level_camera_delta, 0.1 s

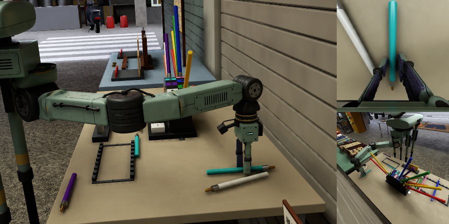R 212 530 1098, 0 100 0, -8 0 100, 26. Base. Camera 1351, -1 30 95, 100 4 0

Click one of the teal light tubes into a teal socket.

R500502500501500500474 B500500500
